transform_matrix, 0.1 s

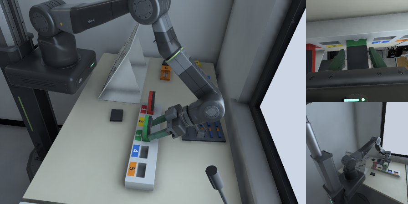R 519 -246 77, -80 -7 -59, 8 -100 0, 58. Base. Camera 593 -806 675, -11 76 -64, 98 19 5
matrix: 0.588 0.085 -0.804 0.519 0.050 -0.996 -0.068 -0.246 -0.807 0.000 -0.590 0.077; gripper: 0.058
base: 0.000 0.000 0.000

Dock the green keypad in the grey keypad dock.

matrix: 0.592 0.084 -0.802 0.520 0.051 -0.996 -0.067 -0.246 -0.805 -0.001 -0.594 0.079; gripper: 0.064
